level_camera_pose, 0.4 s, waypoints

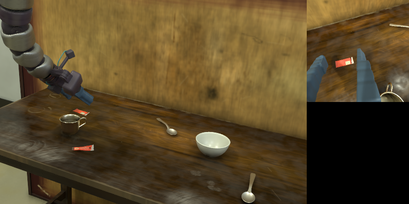R -209 522 1279, 55 66 52, 75 -12 -65, 91. Camera 592, 2 37 93, 100 -6 0
R448631570555566552575488435091

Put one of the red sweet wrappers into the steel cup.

R447633572555565552575489435051
